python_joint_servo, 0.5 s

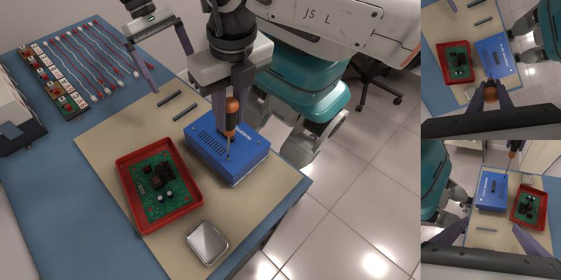R joints 76 70 -63 126 111 -79 -34, 351 -170 172, 0 50 -87, 100 0 0, 127. L joints 117 28 -94 105 115 -93 -26, 393 84 235, 1 0 -100, -98 21 -1, 29. Torso joints 318. Base. Camera 615 302 614, -35 -45 -82, -74 67 -5
right.servo_j([1.329, 1.228, -1.100, 2.204, 1.944, -1.378, -0.596])
right.gripper.move(0.127)
left.servo_j([2.045, 0.494, -1.639, 1.824, 2.008, -1.618, -0.453])
left.gripper.move(0.029)
torso.move(0.318)
base.move(0.000, 0.000, 0.000)

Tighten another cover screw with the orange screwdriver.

right.servo_j([1.330, 1.227, -1.100, 2.203, 1.945, -1.379, -0.596])
left.servo_j([2.170, 0.481, -1.789, 1.829, 2.091, -1.513, 0.598])
left.gripper.move(0.000)
